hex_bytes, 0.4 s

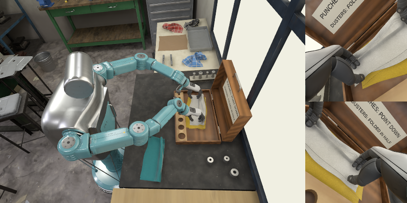R 159 977 630, 12 99 0, 99 -12 -6, 28, tips 15 26 124, 21 69 126, 4 69 125. L 179 979 819, 6 100 0, -100 6 6, 28, tips 15 -25 124, 21 -68 125, 4 -68 125. Base. Camera 1005, -9 77 63, 99 12 0

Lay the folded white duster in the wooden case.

7FC8448068008008008C880A7A07FD8008438007FF8418007FE7C380E8008008008CA8038607FF8007D27FF8007C7800800800800
